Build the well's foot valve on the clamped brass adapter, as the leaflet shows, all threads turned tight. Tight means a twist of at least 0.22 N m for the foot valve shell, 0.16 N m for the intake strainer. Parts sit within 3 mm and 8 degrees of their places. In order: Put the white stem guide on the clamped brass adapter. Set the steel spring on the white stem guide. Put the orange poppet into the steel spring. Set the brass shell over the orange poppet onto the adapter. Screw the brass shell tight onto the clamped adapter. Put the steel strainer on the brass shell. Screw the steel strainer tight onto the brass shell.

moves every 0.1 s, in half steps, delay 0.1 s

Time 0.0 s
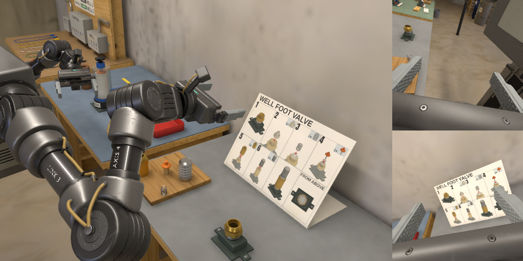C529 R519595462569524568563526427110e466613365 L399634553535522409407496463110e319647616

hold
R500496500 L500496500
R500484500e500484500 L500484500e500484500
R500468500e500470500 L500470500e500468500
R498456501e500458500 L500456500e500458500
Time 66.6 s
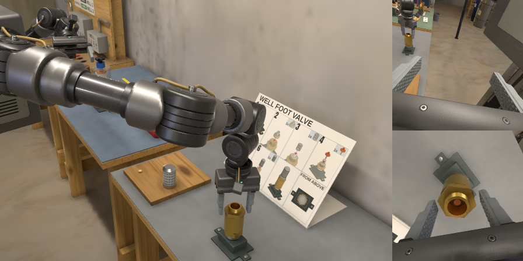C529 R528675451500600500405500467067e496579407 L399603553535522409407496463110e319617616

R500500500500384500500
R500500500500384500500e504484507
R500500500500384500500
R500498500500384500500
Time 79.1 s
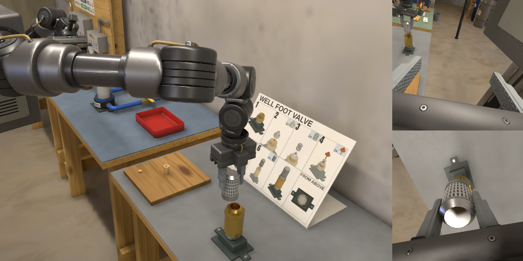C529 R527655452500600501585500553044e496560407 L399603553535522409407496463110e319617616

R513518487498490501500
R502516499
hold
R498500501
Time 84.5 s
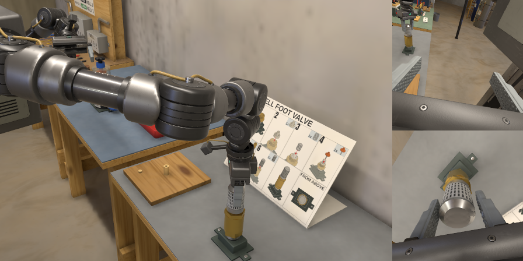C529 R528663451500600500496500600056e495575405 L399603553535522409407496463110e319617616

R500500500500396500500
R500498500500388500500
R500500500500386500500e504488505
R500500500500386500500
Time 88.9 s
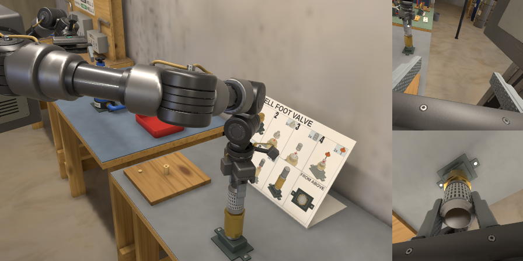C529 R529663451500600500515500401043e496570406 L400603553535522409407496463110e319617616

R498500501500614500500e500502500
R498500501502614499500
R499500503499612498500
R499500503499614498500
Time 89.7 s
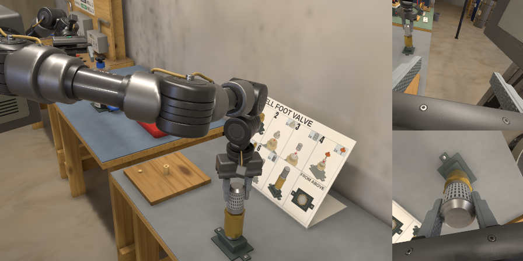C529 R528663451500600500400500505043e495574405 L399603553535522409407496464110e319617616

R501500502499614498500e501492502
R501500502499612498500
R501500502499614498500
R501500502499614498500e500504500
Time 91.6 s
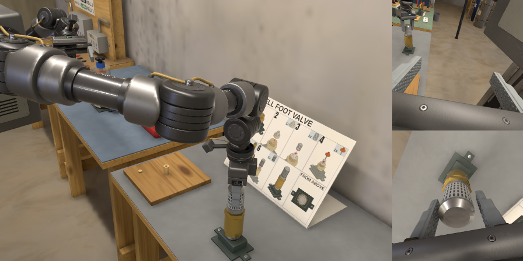C529 R529663451500600501516499599056e495576405 L399603553535522409407496463110e319617616

R497500499500480500500
R497500499500446500500
R500500500500416500500
R500500500500396500500e503486503
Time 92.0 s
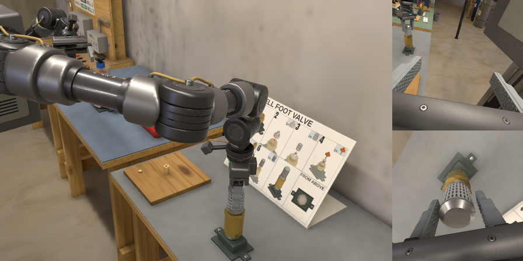C529 R528663451500600501490499599056e495575404 L399603553535522409407496463110e319617616

R500500500499386498500
R500498500499382498500
R500498500498384501500
R499500498498384501500
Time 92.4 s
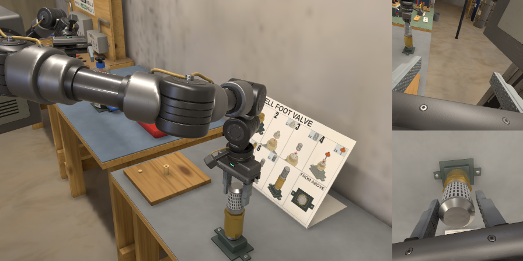C529 R529663451501600500420500559056e495573405 L399603553535522409407496463110e319617616

R500500500500384500500e501486502
R500500500500384500500
R500500500500384500500
R498500501500384500500
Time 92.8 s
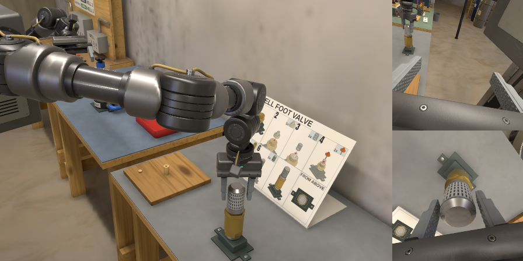C529 R528663451500600500402500478056e496571405 L399603553535522409407496464110e319617616

R500500500500384500500
R500500500500384500500
R500500500500384500500e504484505
R500500500500382500500
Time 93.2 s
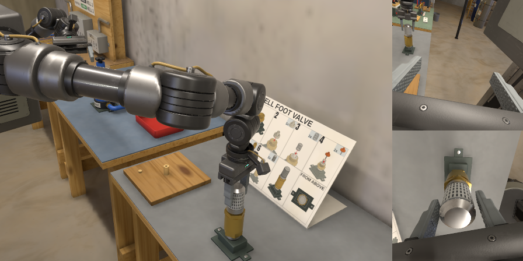C529 R528663451500600500442500418056e496570406 L399603553535522409407496463110e319617616

R500498500500382500500
R500498500500384500500
R500500500500382500500
R500500500500382500500
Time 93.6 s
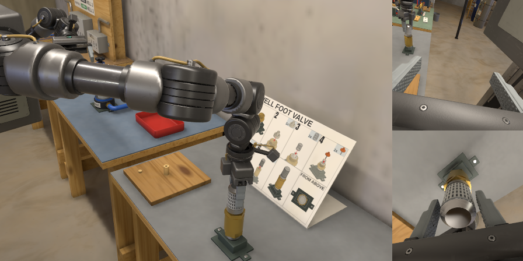C529 R529663451500600500535500406056e496567407 L399603553535522409407496463110e319617616

R497500499500384500500e499486504
R498500501500384500500
R500500500500382500500
R500498500500384500500
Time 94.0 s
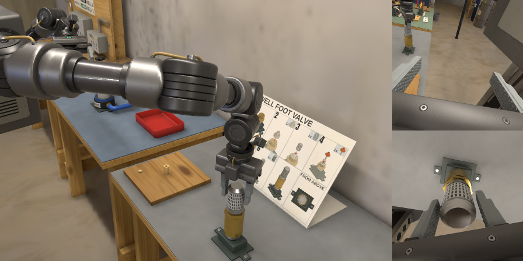C529 R528663451500600500594500466056e496565408 L399603553535522409407496463110e319617616

R500500500500386500500
R500500500500384500500
R500500500500406500500
R500498500500446500500
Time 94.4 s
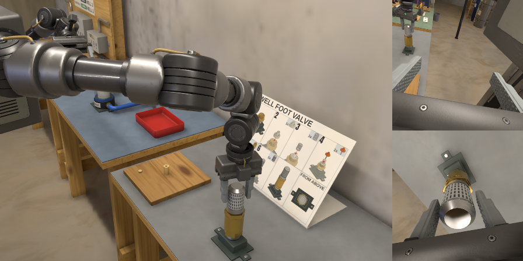C529 R529663451500600500589500546056e497563408 L399603553535522409407496463110e319617616

R500500500500480500460
R500500500500494500460
R500500500500500500460
R500500500500502500460
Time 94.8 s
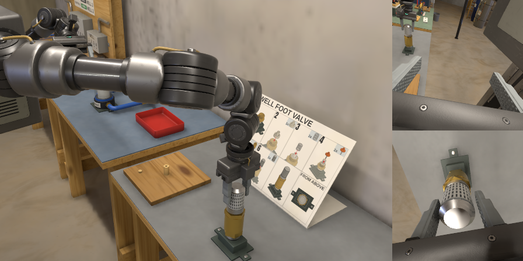C529 R529663451500600500580500560047e497563408 L399603553535522409407496463110e319617616

R500500500500500500490
R500500500500500500490
R500500500500518500490
R500500500500548500500
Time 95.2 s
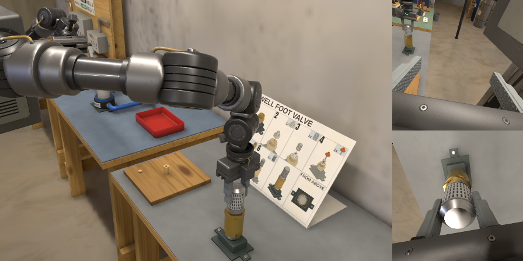C529 R528663451500600500583500556044e497563408 L399603553535522409407496463110e319617616

R500500500500578500500
R500500500500600500500
R500500500500610500500
R500500500500614500500
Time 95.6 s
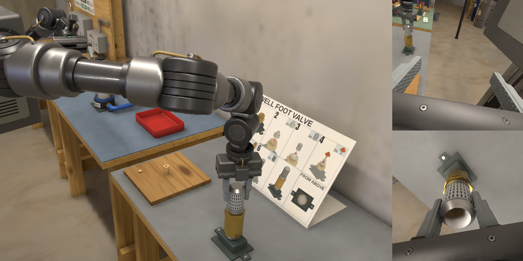C529 R528663451500600500600500491044e496566407 L399603553535522409407496463110e319617616

R500500500500612500500
R500500500500614500500
R500500500500614500500e499504498
R500500500499612498500
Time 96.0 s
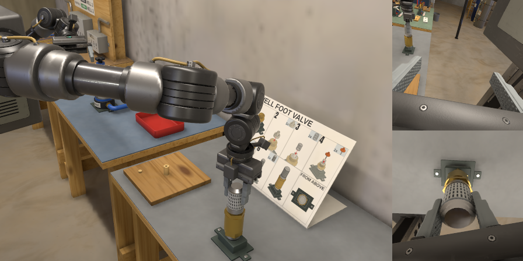C529 R529663451500600500560500420044e496568407 L399603553535522409407496463110e319617616

R500500500499612498500
R500500500500614500500
R498500501499614498500
R498500501499612498500
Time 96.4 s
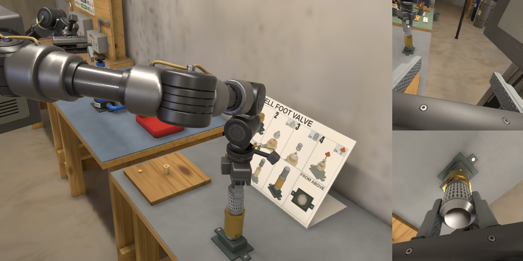C529 R529663451500600500482500402044e496570406 L399603553535522409407496463110e319617616

R498500501500614500500
R499500503500612500500e501502502
R499500503500614500500
R499502503500612500500
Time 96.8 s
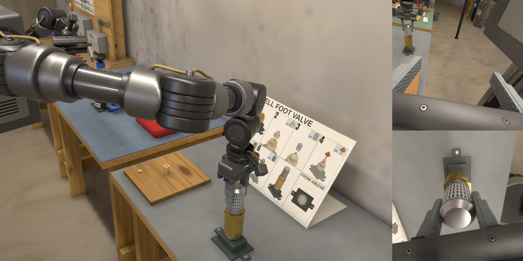C529 R529663451500600500415500447044e496572405 L399603553535522409407496464110e319617616

R501502502500614500500
R501502502500614500500
R501502502500614500500
R501502502500612500500
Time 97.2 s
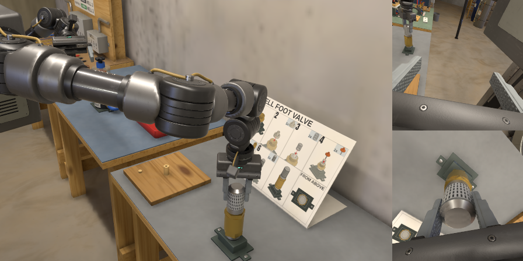C529 R528663451500600500401500517044e495574405 L399603553535522409407496464110e319617616

R501502502500614500500e500504500
R501502502500614500500e504490505
R501502502500612500500
R501502502500614500500
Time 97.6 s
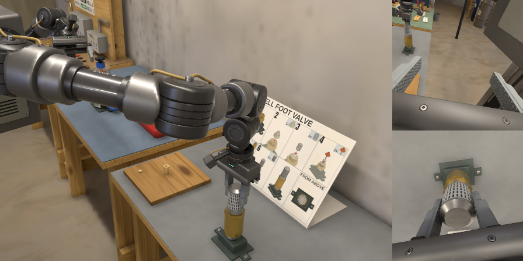C529 R528663451500600500455500589044e495574405 L399603553535522409407496463110e319617616

R501502502500602500500
R501502502500580500500
R501502502500554500500
R501502502500526500500
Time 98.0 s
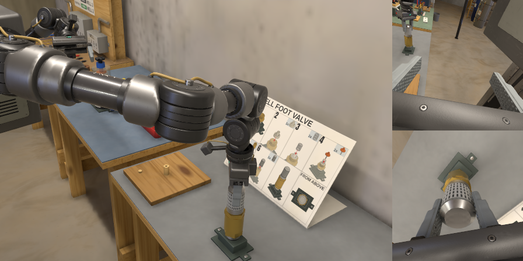C529 R528663451500600500511500599044e495576405 L399603553535522409407496463110e319617616

hold
hold
R501502502500500500512
hold
hold
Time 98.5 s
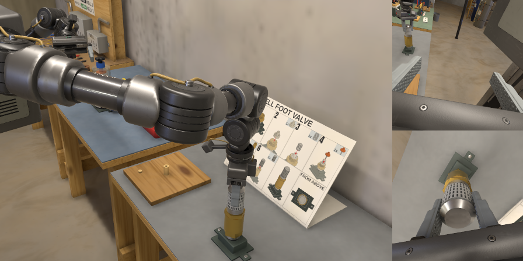C529 R528663451500600500518500598044e495576404 L399603553535522409407496463110e319617616

R500502500500498500500
R500500500500492500500
R499498498500466500500e503490503
R500498500500434500500
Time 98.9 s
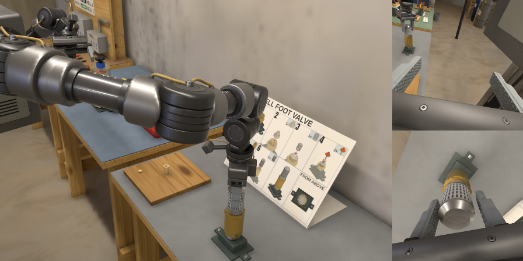C529 R528664451500600500507500600056e495575405 L399603553535522409407496463110e319617616

R500498500500410500500
R500500500500398500500
R500500500500392500500
R500500500500390500500
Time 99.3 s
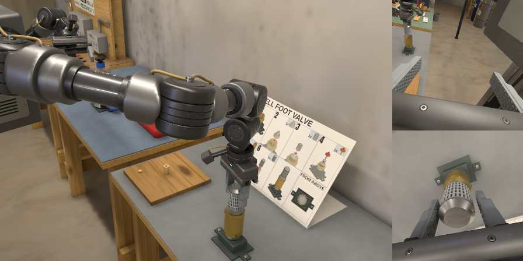C529 R529664451500600500440500580056e495574405 L399603553535522409407496463110e319617616

R500500500500390500500e501486502
R500500500500392500500
R500498500500392500500
R498498501500392500500
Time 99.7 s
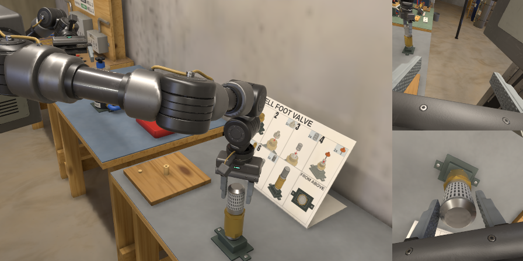C529 R529664451500600501401500512056e496572405 L399603553535522409407496463110e319617616

R500500500499392498500
R500500500499392498500e501488502
R500500500500390500500
R500498500498390501500
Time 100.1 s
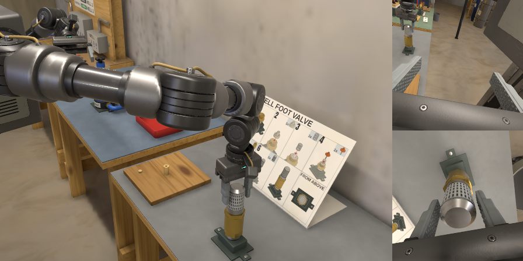C529 R529664451500600500416501445056e496571406 L399603553535522409407496463110e319617616

R500500500500392500500
R498500501500398500500
R499500498500432500500e501488502
R500498500500468500460
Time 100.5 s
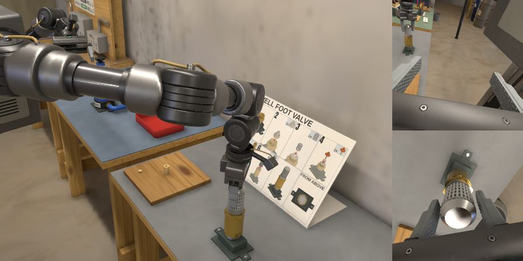C529 R528664451500600500475500403056e496569406 L399603553535522409407496463110e319617616

R500500500500490500460
R500500500500498500460
R500500500500500500460
R500500500500506500490
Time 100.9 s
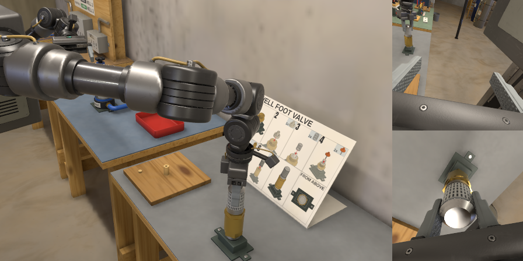C529 R528663451500600500484500401044e496568407 L399603553535522409407496464110e319617616

R500500500500532500490
R500500500500560500490
R500500500500586500500
R501500502500600500500
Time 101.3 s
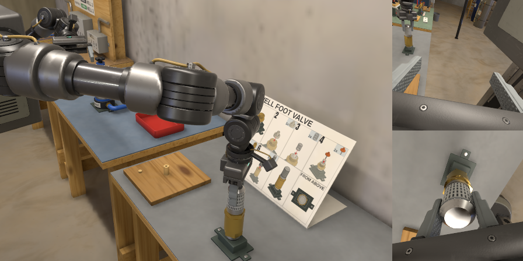C529 R528663451500600500455500411044e496569406 L399603553535522409407496463110e319617616

R501500502500606500500
R501500502500608500500
R501500502500606500500e500506500
R500500500499608498500
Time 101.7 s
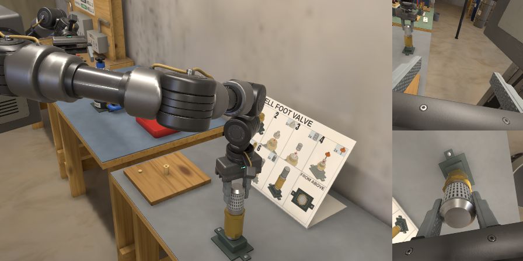C529 R528664451500600500403500477044e496572406 L399603553535522409407496463110e319617616

R500500500499610498500
R501502502500608500500
R501502502500608500500e501504502
R501502502499608498500
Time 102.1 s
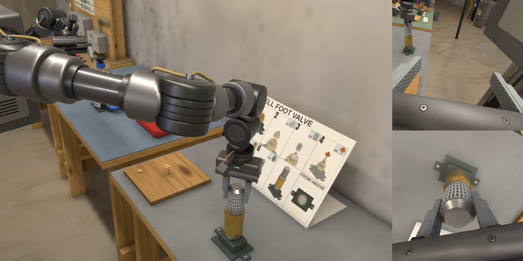C529 R528664451500600500415500553044e496573405 L399603553535522409407496463110e319617616

R501502502500608500500
R500502500500604500500
R500502500499590498500
R501502502500570500500
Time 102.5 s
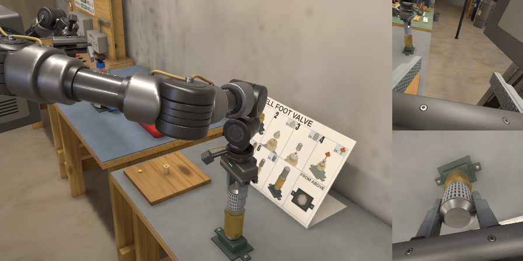C529 R528664451500600500465500594045e495575405 L399603553535522409407496463110e319617616

R498502501500540500500
R498500501
hold
hold
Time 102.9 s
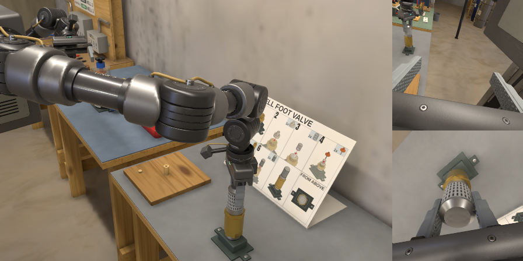C529 R529664451500600500487500599044e495576405 L399603553535522409407496463110e319617616

R498500501500504500520
hold
hold
hold
hold
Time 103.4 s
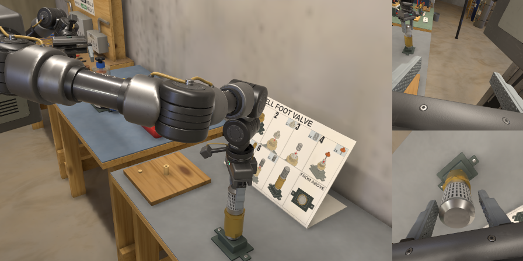C529 R529664451500600500489500599064e495576405 L399603553535522409407496463110e319617616

hold
R500494500500500500516
R500482500e502482499
R500458500e504464499
R498430501e500444494
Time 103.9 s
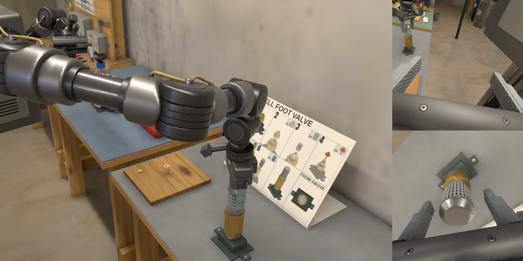C529 R529662451500600500489500599080e495574404 L399603553535522409407496463110e319617616

R484414497500500494530e492436477 Le498496501
R462412494501500485500e480440452
R444418491502500476500e471448440
R437432489504500473500e470464441
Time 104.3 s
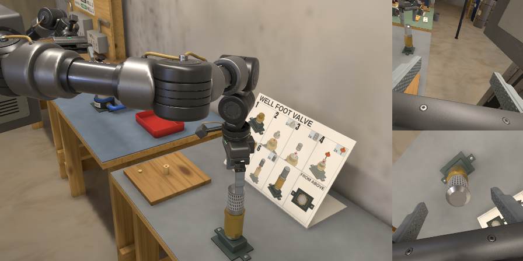C529 R525646451506600501489500599108e493562399 L400604553535522409407496464110e318617616

R444450491504500475500e475476456
R461468496502500482500e485486473
R481484500e494490489
R494496500499500498500
